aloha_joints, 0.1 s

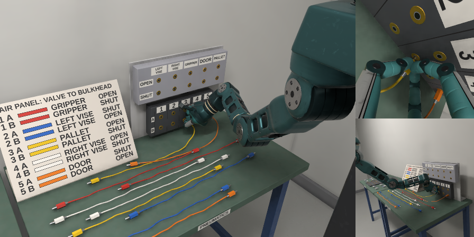R joints 21 39 58 41 -87 23, 705 -120 60, 77 2 -64, 34 -86 38, 0, tips 0 -11 150, 0 0 145, -11 6 151. Torso joints 705. Base. Camera -265 531 739, 74 -45 -50, -50 -86 5
[0.373, 0.686, 1.008, 0.722, -1.527, 0.407, 0.00, 0.000, -0.011, 0.150, 0.000, 0.000, 0.145, -0.011, 0.006, 0.151, 0.705, 0.000, 0.000, 0.000]

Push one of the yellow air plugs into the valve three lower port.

[0.367, 0.706, 0.966, 0.723, -1.505, 0.393, 0.12, 0.000, 0.010, 0.137, -0.017, -0.010, 0.130, 0.018, -0.011, 0.127, 0.705, 0.000, 0.000, 0.000]
